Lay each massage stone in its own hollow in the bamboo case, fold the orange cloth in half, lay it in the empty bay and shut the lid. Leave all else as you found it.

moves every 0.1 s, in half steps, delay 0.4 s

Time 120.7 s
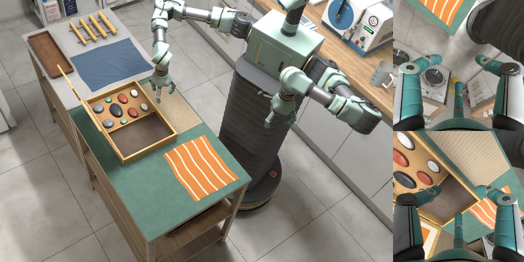C554 R484855559500600501576500435074t500455646i539522647m461522646e484783629 L601800483500600500483500598073t500545646i539478646m461478646e663753456

hold
hold
hold
hold
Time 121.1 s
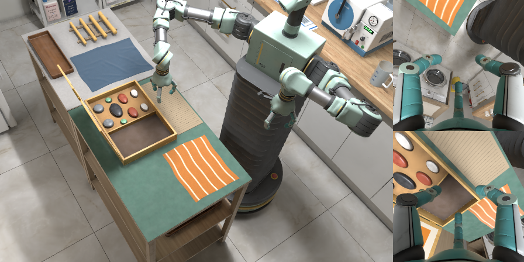C554 R484855560500600500575499434074t500455646i539522647m461522646e485783629 L600800484500600500484500599073t500545646i539478646m461478646e662753454

hold
hold
hold
hold
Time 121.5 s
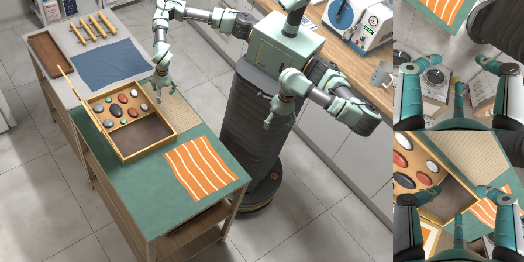C554 R484855559500600500575500434074t500455646i539522647m461522646e485783628 L600800482500600500483500599073t500545646i539478646m461478646e663753454

R513504470500486502500 L488520512500508500500
R522512441500472502500 L473544523502516500500
R531520415500462502500 L457568536502526500500
R531524405500458502500 L448580542504530500500
